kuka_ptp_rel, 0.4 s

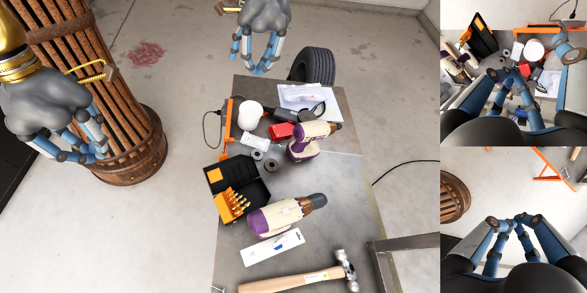R joints -69 53 88 98 -47 -85 32, 702 -67 312, 22 1 -97, 51 -85 11, 0, tips 0 -2 174, 14 0 180, 0 13 179, -14 0 180. L joints 63 42 -69 94 42 -93 14, 720 404 318, 21 -9 -97, -98 0 -21, 101, tips 0 110 179, 10 2 178, 0 -11 178, -9 2 178. Torso joints 632. Camera 1020 -9 702, -36 36 -86, 63 78 6

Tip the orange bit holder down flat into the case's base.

R: PTP_REL {A1 -1.85, A2 -3.49, A3 -3.11, A4 -0.29, A5 3.62, A6 4.04, A7 -10.11}
L: PTP_REL {A1 -1.25, A2 -0.06, A3 0.93, A4 0.29, A5 -1.29, A6 3.52, A7 -0.17}
L: GRIP(86.2)
